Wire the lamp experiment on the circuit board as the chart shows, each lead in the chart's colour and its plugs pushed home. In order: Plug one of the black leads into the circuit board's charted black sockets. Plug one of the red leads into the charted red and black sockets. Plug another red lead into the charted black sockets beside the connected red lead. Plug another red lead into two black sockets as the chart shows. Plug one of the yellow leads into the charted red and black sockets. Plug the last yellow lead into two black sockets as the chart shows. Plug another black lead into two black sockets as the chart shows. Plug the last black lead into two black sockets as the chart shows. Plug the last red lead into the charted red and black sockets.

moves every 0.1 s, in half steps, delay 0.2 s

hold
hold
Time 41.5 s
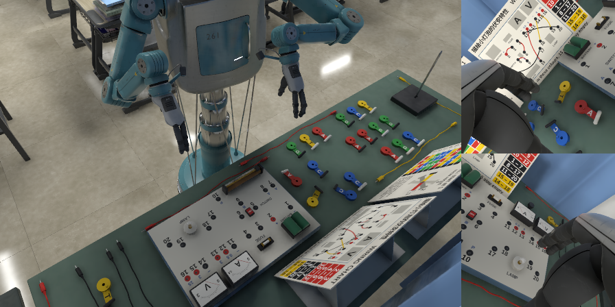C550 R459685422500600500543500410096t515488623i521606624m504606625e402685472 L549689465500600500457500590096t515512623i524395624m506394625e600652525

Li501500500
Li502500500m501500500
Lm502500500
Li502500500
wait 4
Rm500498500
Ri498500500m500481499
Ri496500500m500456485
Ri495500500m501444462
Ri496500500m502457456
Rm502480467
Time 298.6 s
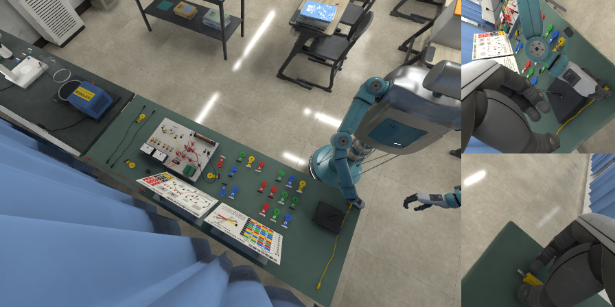C566 R669838307500600500585499448009t515529624i516564625m506543575e634760379 L704766292487594468592500461026t515473625i524433625m506433625e792752313

R500508500t500504500i500496500
R500512502t499504500i500496500
Rt499505500i500496500
Ri500496500
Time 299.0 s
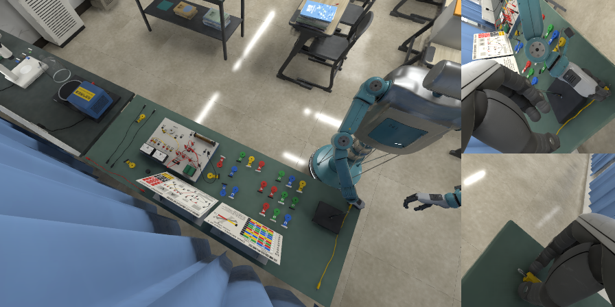C566 R669838306500600500585499447005t516532624i516561625m506543574e634760379 L704766293487594468592500461026t515473625i524433625m506433625e792752313

R500514502500500500500t499504500i500501500
Rt500505498i501497499m500500499
Rt500507497i501495498m500500497
R502514502t500507498
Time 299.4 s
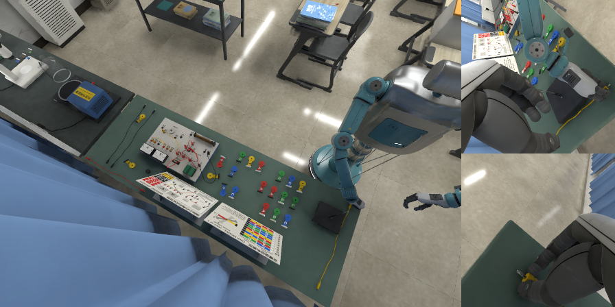C566 R669838306500600500585500447003t516533625i516558626m506543574e634760379 L704766293487594468592500461026t515473625i524433625m506433625e792752313

Rm500500497
Rm500500497
Rm500500497 L498502498i500501500m500501500
R502510502m500500497 L488508498506500499500
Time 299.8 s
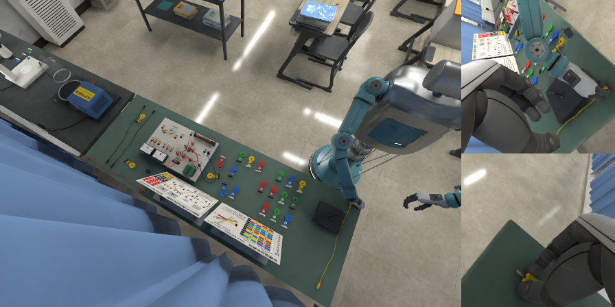C566 R669838306500600500585500447002t516533625i516557625m506544572e634760379 L704766293487594468592500461026t515473625i524433625m506433625e792752313

R502504502 L475516503512498498500
R500492502498498500500m500500497 L451530505523496497500
R500478502494498501500 L430542507533496496500
R497464504483494506500 L414552511541496495500
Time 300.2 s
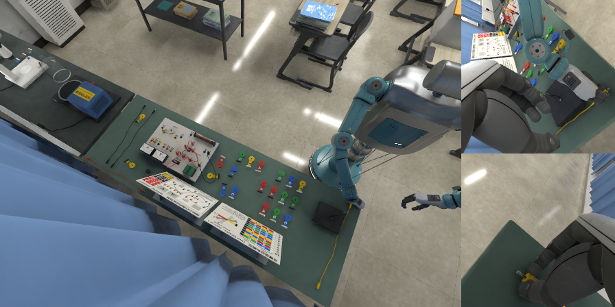C566 R669838307500600500585500447002t515534625i516557625m506544568e634760379 L701768293488595473592501462025t515473625i524433625m506433625e789753313

R497458506472488510500 L407558514543496494500
R499456510462482513500e439466530 L412556512541496495500
R499454510453480516500 L422550510537496497500
R498454512449478515500 L445538507527496498500
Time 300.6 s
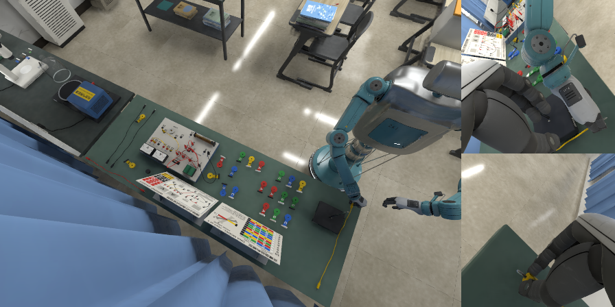C566 R669832307495599488588498452001t516534625i516558625m506544566e625756383 L684779296492600501594508466025t515473625i524434625m506433625e770756313

R500454512449478515500 L465524505516496498500
R500456512451478518500 L484510502
R501458510451478518500
R499462510453480516500
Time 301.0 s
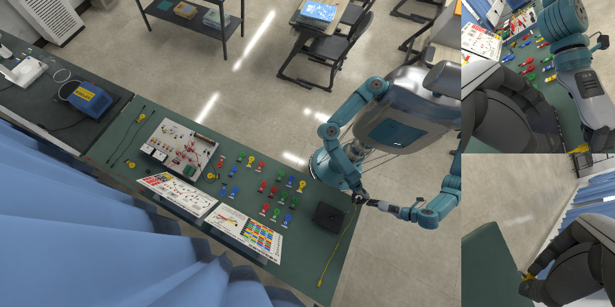C566 R668821308489587452595494468001t516534625i516558625m506544566e614750390 L671787299494597523595512471025t515473625i524434625m506433625e754755316

R497466508460482515500
R495476503470488512500
R498486502481492507500
R500494502492496503500
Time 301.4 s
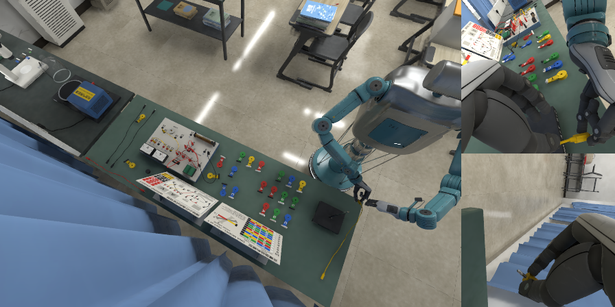C566 R668812309489565424599498484001t516534625i516558625m506544566e609755401 L671788299494597523595513471025t515473625i524434625m506433625e754755316

hold
hold
hold
hold
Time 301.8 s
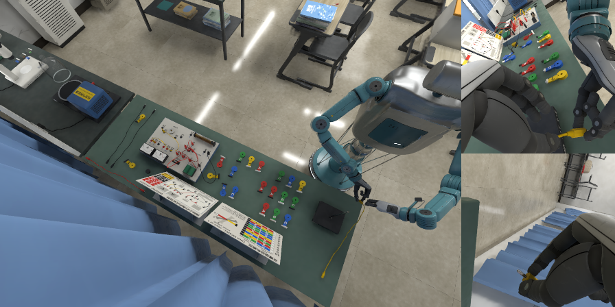C566 R668809309490557419599500488001t516534625i516558625m506544566e608756404 L671788299494597523595513471025t515473625i524434625m506433625e754755316

hold
hold
hold
L497510504502498502500
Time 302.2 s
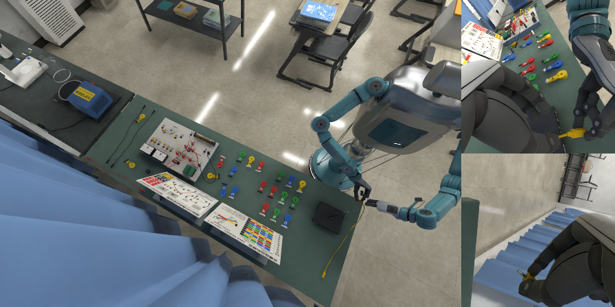C566 R668809309490557419599500488001t516534625i516558625m506544566e608756404 L671788299494597523595513471025t515473625i524434625m506433625e754755316

L497524508501498504500
L494544511503496506500
L492558515503494508500
L492560517503494506500
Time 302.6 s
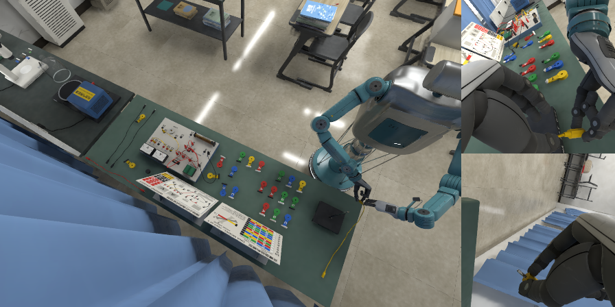C566 R668809309490557419599500488001t516534625i516558625m506544566e608756404 L670791300492597523595515472025t515473625i524434625m506433625e755757317

L492552515501496504500
Rt501506498 L493538509
L495522503
L500510502
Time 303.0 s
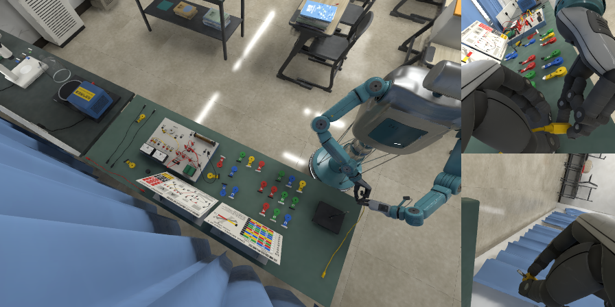C566 R668809309490557419599500488001t516534625i516558625m506544566e608756404 L668803303487596525595519476025t515473625i524434625m506433625e756765321

hold
hold
hold
hold
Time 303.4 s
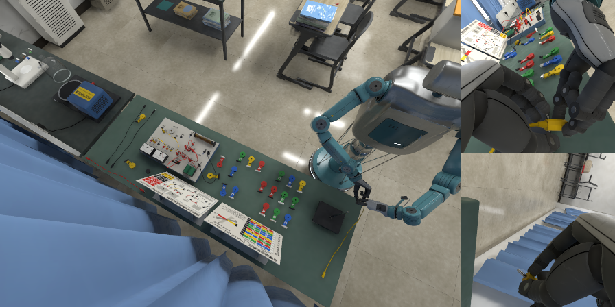C566 R668809309490557419599500488001t516535624i516558625m506544566e608756404 L668805303487596525595519476025t515473625i524434625m506433625e755766322

hold
hold
hold
hold
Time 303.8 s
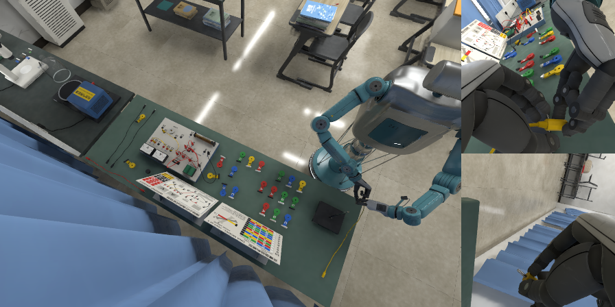C566 R668809309490557419599500488001t516535624i516558625m506544566e608756404 L668805303487596525595519476025t515473625i524434625m506433625e755766322

L500502502t500497500i500501500m500502500
L499504504t500494500i500505500m500505500
L499506504m500505500
Lt500494500i500505500m500505500
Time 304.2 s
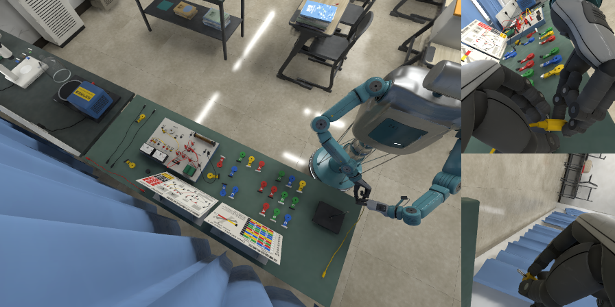C566 R668809309490557419599500488001t516535624i516558625m506544566e608756404 L668805304487596525595519476023t515472625i524434625m506434625e755766322

L500502502t500494500i500505500m500505500
Lt500495500i500505500m500505500
Li500505500m500505500
Lt501500500i500506500m500506500
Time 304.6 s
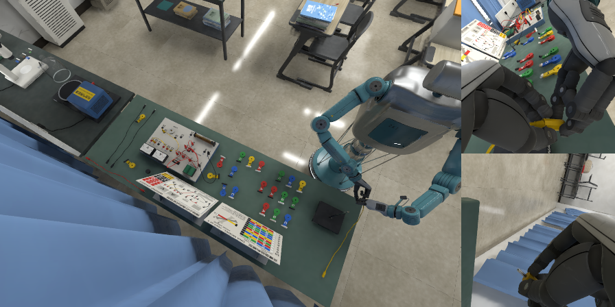C566 R668809309490557419599500488001t516535624i516558625m506544566e608756404 L668806304487596525595519476010t515465625i524440626m506441626e755766322

Lt501495498i500501499m500501499
Lt501490497i499502499m500502498
Lt501485495i499503498m499503497
Lt501487496
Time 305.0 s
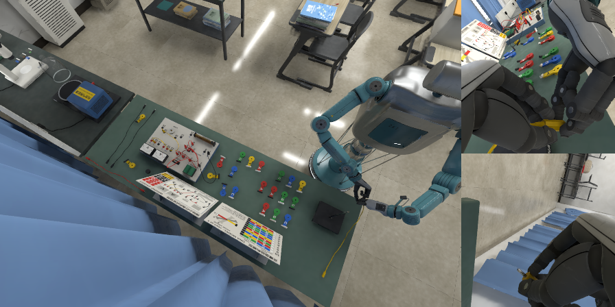C566 R668809309490557419599500488001t516535624i516558625m506544566e608756404 L668806304487596525595519476007t515465625i524443626m507444626e755766322

Li499506498m500505498
R500500500 Lt502490497m500505498
hold
Rt500504499i500496499
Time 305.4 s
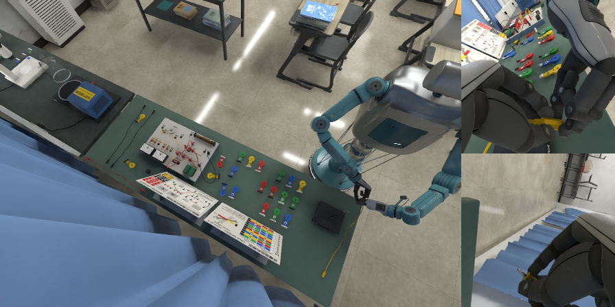C566 R668809309490557419599500488001t517535624i516558625m506544566e608756404 L668806304487596525595519476005t514463624i524442626m506443625e755766322

Rt500501500i500499500
Rt500499500i500501500
Rt500499500i500501500
Rt500498500i500502500
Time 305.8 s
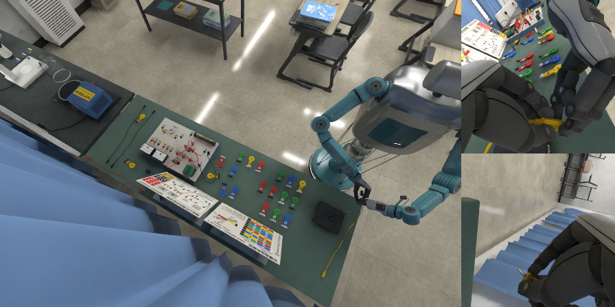C566 R668809309490557419599500488002t517534625i516559625m506544566e608756404 L668806304487596525595519476005t515463624i524442626m506444625e755766322

Rt500498500i500503500
Rt500494500i500506500m500500501
Rt499492500i499508500m500501503
Ri499507500m500501504
Rm500501504
